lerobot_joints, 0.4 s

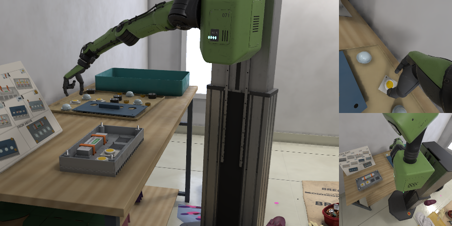R joints -53 70 18 51 107, 44 -796 55, 2 8 -100, 74 -67 -4, 32, tips 15 14 125, 15 79 126, 6 44 74, -10 40 66. Torso joints 705. Base. Camera 1222 499 461, -81 -51 -28, -54 84 2
{"j1.pos": -53.3, "j2.pos": 70.2, "j3.pos": 17.6, "j4.pos": 51.0, "j5.pos": 107.3, "grip.pos": 33, "thumb_x.pos": 15.1, "thumb_y.pos": 14.4, "thumb_z.pos": 124.8, "index_x.pos": 14.9, "index_y.pos": 78.8, "index_z.pos": 125.8, "middle_x.pos": 6.2, "middle_y.pos": 43.9, "middle_z.pos": 74.1, "ring_x.pos": -9.8, "ring_y.pos": 39.9, "ring_z.pos": 65.6, "t1.pos": 704.8, "forward.pos": 0.0, "left.pos": 0.0, "turn_left.pos": 0.0}

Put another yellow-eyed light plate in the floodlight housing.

{"j1.pos": -52.1, "j2.pos": 68.7, "j3.pos": 19.5, "j4.pos": 46.6, "j5.pos": 105.5, "grip.pos": 33, "thumb_x.pos": 15.2, "thumb_y.pos": 14.1, "thumb_z.pos": 124.8, "index_x.pos": 14.9, "index_y.pos": 79.0, "index_z.pos": 125.8, "middle_x.pos": 6.2, "middle_y.pos": 43.9, "middle_z.pos": 74.2, "ring_x.pos": -9.8, "ring_y.pos": 40.1, "ring_z.pos": 65.4, "t1.pos": 704.8, "forward.pos": 0.0, "left.pos": 0.0, "turn_left.pos": 0.0}
